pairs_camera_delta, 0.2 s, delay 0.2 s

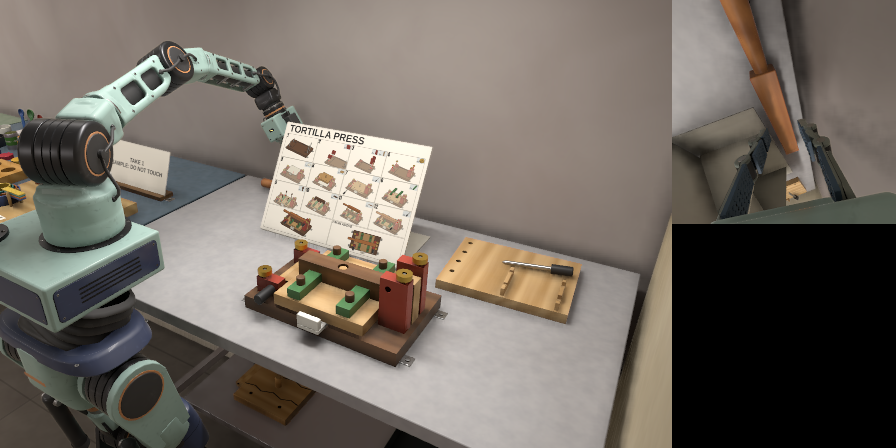R -77 -149 1532, 48 85 23, 53 -49 69, 50. Base. Camera 1500, 0 -89 -45

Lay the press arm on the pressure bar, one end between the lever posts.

position x=+0 y=+20 z=+10 | base forward=+0 left=+0 turn_left=+0.0
